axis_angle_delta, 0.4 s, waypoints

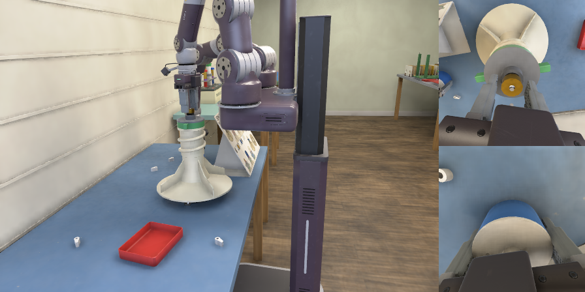R 411 -333 27, 0 0 -100, -36 -93 0, 90. L 278 38 336, -1 1 -100, 29 96 1, 44. Base. Camera -159 1135 548, 28 -92 -29, -96 -28 -4

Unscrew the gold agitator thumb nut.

right position: -0.1 0.1 -0.1; gripper: 9.4
left position: 0.0 0.0 0.0; gripper: 0.0
base: 0.0 0.0 0.0
